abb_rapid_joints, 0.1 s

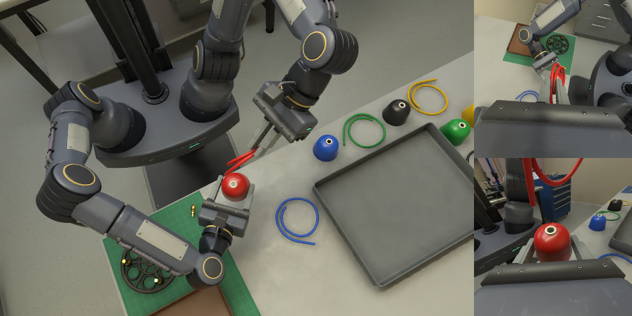R joints -12 68 17 63 32 94 63, 403 130 982, -78 57 -26, 59 80 -4, 71. L joints -11 0 -12 90 18 80 101, 413 187 1178, 17 -61 -77, -96 -26 0, 11. Torso joints 488. Camera 678 89 1773, -40 8 -91, 34 94 -7
T_ROB_R: MoveAbsJ [-12.3,68.0,16.5,63.1,32.1,94.0,63.2], vmax, fine, tool0;
T_ROB_R: g_MoveTo 71.3;
T_ROB_L: MoveAbsJ [-10.8,0.2,-11.9,90.2,18.3,80.2,100.7], vmax, fine, tool0;
T_ROB_L: g_MoveTo 10.7;
Set_torso [487.8];

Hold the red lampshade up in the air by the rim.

T_ROB_R: MoveAbsJ [-12.2,67.4,16.3,63.7,32.3,94.5,64.3], vmax, fine, tool0;
T_ROB_R: g_MoveTo 67.8;
T_ROB_L: MoveAbsJ [-10.8,0.3,-11.9,90.1,18.4,80.4,100.6], vmax, fine, tool0;
T_ROB_L: g_MoveTo 0.4;
